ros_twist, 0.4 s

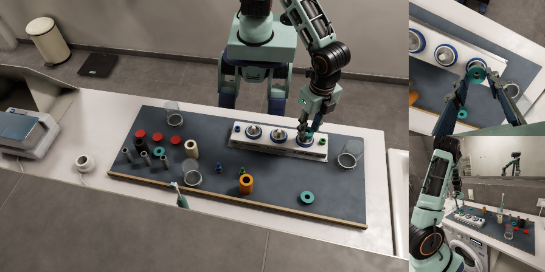R 472 217 123, 0 0 -100, -59 81 0, 39. Base. Camera 1085 81 914, -55 -19 -81, -20 97 -9

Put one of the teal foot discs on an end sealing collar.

twist: {linear: {x: 0.000, y: -0.001, z: -0.066}, angular: {x: 0.00, y: 0.00, z: 0.00}}
gripper: {position: 0.034}
cmd_vel: {linear: {x: 0.000, y: 0.000}, angular: {z: 0.000}}
